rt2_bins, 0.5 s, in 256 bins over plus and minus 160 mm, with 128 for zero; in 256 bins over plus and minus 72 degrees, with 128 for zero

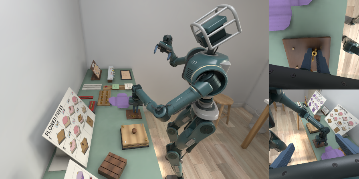R 337 -141 432, 11 87 -47, 92 9 39, 110. L 472 110 24, -1 1 -100, -100 -9 1, 14. Base. Camera 300 993 754, 18 -84 -51, -97 -24 5

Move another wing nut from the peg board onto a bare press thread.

0 128 128 128 128 128 128 0 129 131 149 128 128 130 255 128 128 128
